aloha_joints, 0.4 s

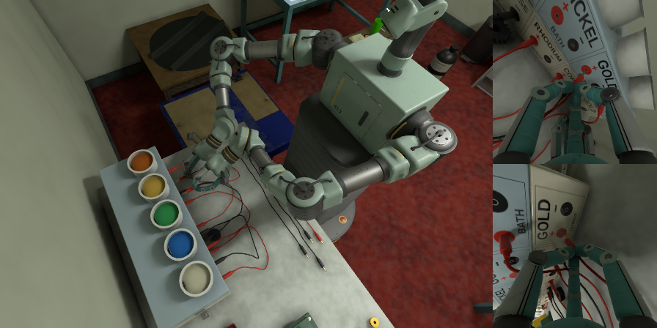R joints 74 47 -109 108 18 -57 -50, 614 -214 844, 81 16 -56, -58 23 -78, 2, tips 0 -8 145, 9 3 146, -9 3 146. L joints 82 -4 -103 87 58 -104 -44, 615 -109 935, 84 1 -54, 54 1 84, 2, tips 0 8 146, 9 -4 146, -9 -4 145. Torso joints 366. Base. Camera 678 296 1788, -26 -40 -88, -86 51 2
[1.426, -0.068, -1.799, 1.526, 1.004, -1.820, -0.775, 0.02, 0.000, 0.008, 0.146, 0.009, -0.004, 0.146, -0.009, -0.004, 0.145, 1.289, 0.826, -1.896, 1.878, 0.320, -0.998, -0.880, 0.02, 0.000, -0.008, 0.145, 0.009, 0.003, 0.146, -0.009, 0.003, 0.146, 0.366, 0.000, 0.000, 0.000]

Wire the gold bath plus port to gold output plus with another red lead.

[1.430, -0.071, -1.800, 1.484, 0.985, -1.769, -0.814, 0.00, 0.000, 0.007, 0.145, 0.004, -0.003, 0.143, -0.005, -0.003, 0.144, 1.302, 0.810, -1.898, 1.832, 0.322, -0.952, -0.904, 0.00, 0.000, -0.007, 0.145, 0.005, 0.003, 0.144, -0.005, 0.003, 0.144, 0.366, 0.000, 0.000, 0.000]
